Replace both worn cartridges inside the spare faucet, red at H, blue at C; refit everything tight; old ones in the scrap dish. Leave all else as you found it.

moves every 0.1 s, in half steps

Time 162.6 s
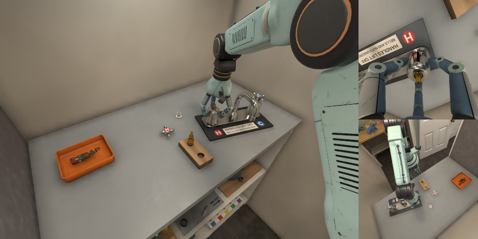C540 R542606390500600500411500546050t500466647i528515646m471518646e556510311

R500500500500394500500i500501500
R498500500500396500500
R500500500500396500500
R500500500500394500500i502501500
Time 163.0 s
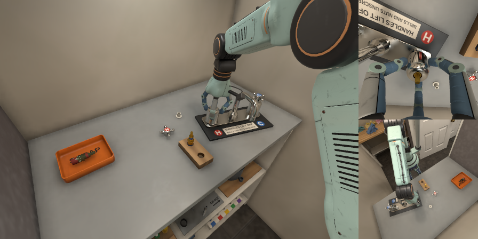C540 R541606390500600500405500470051t500466647i528516646m471518646e556510311

R500500500500394500500t500499500m499500500
R500500500500398500500t500505500i496498500m503497500
R500500500500422500500i496498500
R500500500502448500500t500505500
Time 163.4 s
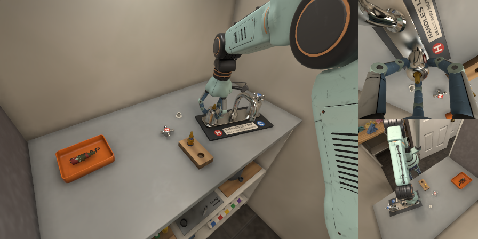C540 R542606390500600500443500418046t500468647i526515646m472516646e556510311

R500500500502474500500t500499499i496498500m499500500
R498500498500492500500t500502499i499500500m501500500
R498500500t500509497i493496497m508495497
Rt500516495i486492494m517491494
